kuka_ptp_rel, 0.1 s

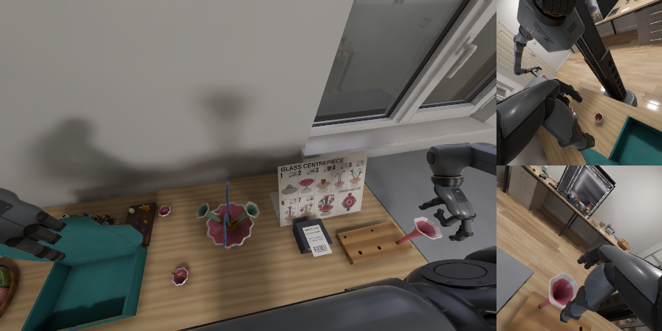R joints 26 94 -64 56 -87 99 -34, 258 -685 250, -12 1 -99, -99 -2 12, 94, tips 17 -8 123, 29 102 125, 6 102 124, -13 40 66. L joints 42 124 -50 122 150 -84 -110, 321 385 416, -1 0 -100, 46 89 0, 47, tips 17 -3 124, 27 -89 125, 6 -44 75, -13 -40 66. Torso joints 825. Base. Head -10 48. Camera 128 -15 798, 66 -12 -74, -18 -98 0

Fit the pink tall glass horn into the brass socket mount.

R: PTP_REL {A1 0.02, A2 -0.24, A3 -0.04, A4 -0.21, A5 -0.06, A6 -0.08, A7 0.00}
R: GRIP(93.5)
L: GRIP(46.8)
